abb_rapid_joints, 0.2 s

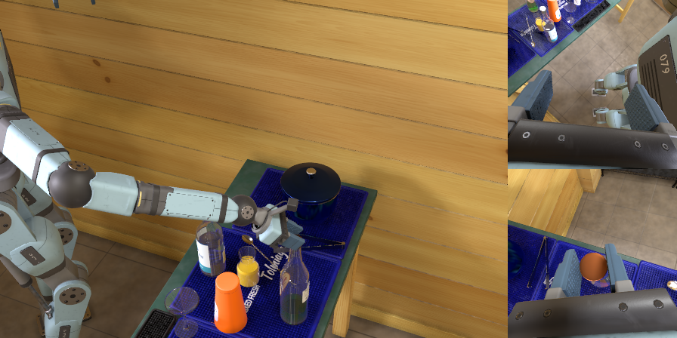R joints 80 69 -107 63 -115 17 41, 703 -776 337, 74 -25 -63, -33 -95 0, 33. L joints 150 34 -125 127 1 33 -62, 360 21 720, -14 -76 -63, -99 17 2, 94. Torso joints 533. Camera 225 -1727 1475, 28 71 -65, 92 -38 -3
T_ROB_R: MoveAbsJ [79.8,68.8,-106.8,63.4,-115.1,17.1,40.6], vmax, fine, tool0;
T_ROB_R: g_MoveTo 33.0;
T_ROB_L: MoveAbsJ [150.2,33.7,-124.5,126.8,0.8,32.8,-61.5], vmax, fine, tool0;
T_ROB_L: g_MoveTo 94.0;
Set_torso [533.3];

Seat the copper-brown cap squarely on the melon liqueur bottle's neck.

T_ROB_R: MoveAbsJ [79.6,68.7,-106.7,63.3,-115.3,17.0,40.9], vmax, fine, tool0;
T_ROB_R: g_MoveTo 0.0;
